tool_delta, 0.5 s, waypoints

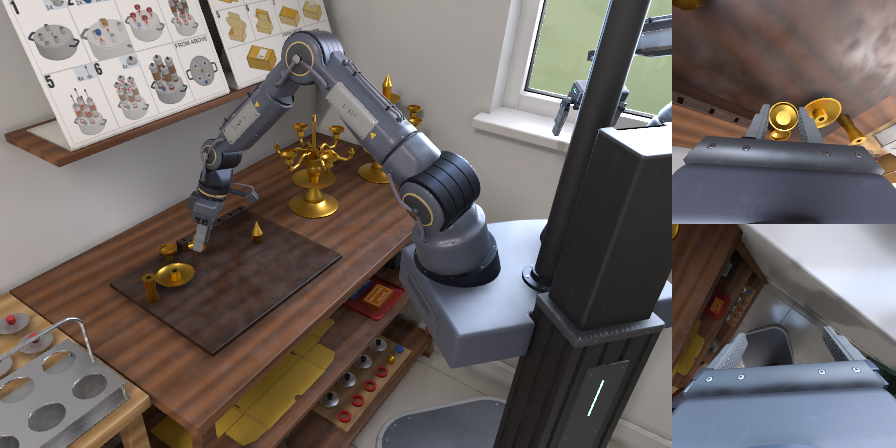R 591 495 1199, -2 97 26, 100 0 8, 110. L -294 734 1049, -27 95 -13, -6 -15 -99, 40. Base. Camera 799, 2 54 84, 100 -3 0

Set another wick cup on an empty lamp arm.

R500500500500500500500 L532440387500543452461 B500500500
